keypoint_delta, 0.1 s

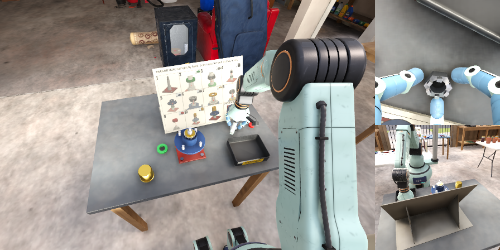R 229 636 514, 0 100 1, -100 0 -9, 40, tips 0 -28 147, 25 13 146, -24 13 146. Base. Camera 650, 0 77 64, 100 0 0

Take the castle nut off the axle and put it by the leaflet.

R500499500512501501489500499t500491499i503502501m497503501 B500500500
